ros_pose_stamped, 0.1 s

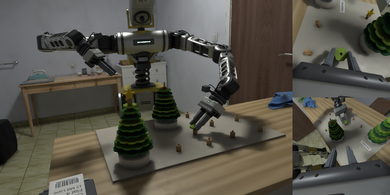R 404 -187 276, 19 68 -70, 96 -27 0, 29. L 548 126 50, 3 -71 -71, -100 -5 1, 37. Base. Camera 1312 -175 377, -96 13 -24, 15 99 -6
right_pose: {position: {x: 0.4037, y: -0.1873, z: 0.2755}, orientation: {x: -0.735, y: -0.559, z: -0.306, w: 0.233}}
right_gripper: {position: 0.0294}
left_pose: {position: {x: 0.5476, y: 0.1258, z: 0.0501}, orientation: {x: 0.669, y: -0.637, z: 0.274, w: 0.265}}
left_gripper: {position: 0.0372}
base: {forward: 0.0000, left: 0.0000, turn_left: 0.000}

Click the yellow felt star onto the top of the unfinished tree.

right_pose: {position: {x: 0.4073, y: -0.1824, z: 0.2617}, orientation: {x: -0.762, y: -0.530, z: -0.302, w: 0.220}}
right_gripper: {position: 0.0264}
left_pose: {position: {x: 0.5401, y: 0.1234, z: 0.0791}, orientation: {x: 0.672, y: -0.634, z: 0.276, w: 0.264}}
left_gripper: {position: 0.0352}
base: {forward: 0.0000, left: 0.0001, turn_left: 0.000}
